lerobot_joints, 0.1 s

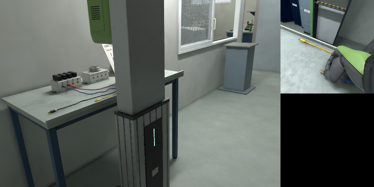R joints 27 31 42 -101 164, 371 -534 863, 5 -32 -95, -100 -2 -5, 0, tips 20 42 103, 19 53 109, 6 43 74, -10 40 66. Torso joints 851. Base. Camera -743 734 1343, 63 -71 -32, -76 -65 -4
{"j1.pos": 26.7, "j2.pos": 30.5, "j3.pos": 42.4, "j4.pos": -101.2, "j5.pos": 163.8, "grip.pos": 0, "thumb_x.pos": 19.8, "thumb_y.pos": 41.8, "thumb_z.pos": 103.1, "index_x.pos": 18.8, "index_y.pos": 53.4, "index_z.pos": 108.6, "middle_x.pos": 5.9, "middle_y.pos": 43.3, "middle_z.pos": 74.0, "ring_x.pos": -9.8, "ring_y.pos": 40.2, "ring_z.pos": 66.2, "t1.pos": 850.6, "forward.pos": 0.0, "left.pos": 0.0, "turn_left.pos": 0.0}

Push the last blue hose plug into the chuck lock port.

{"j1.pos": 25.8, "j2.pos": 30.8, "j3.pos": 44.3, "j4.pos": -104.1, "j5.pos": 163.3, "grip.pos": 0, "thumb_x.pos": 17.8, "thumb_y.pos": 42.0, "thumb_z.pos": 105.9, "index_x.pos": 19.2, "index_y.pos": 51.6, "index_z.pos": 107.9, "middle_x.pos": 5.8, "middle_y.pos": 43.4, "middle_z.pos": 74.2, "ring_x.pos": -9.8, "ring_y.pos": 40.2, "ring_z.pos": 66.3, "t1.pos": 849.9, "forward.pos": 0.2, "left.pos": 0.0, "turn_left.pos": 0.0}
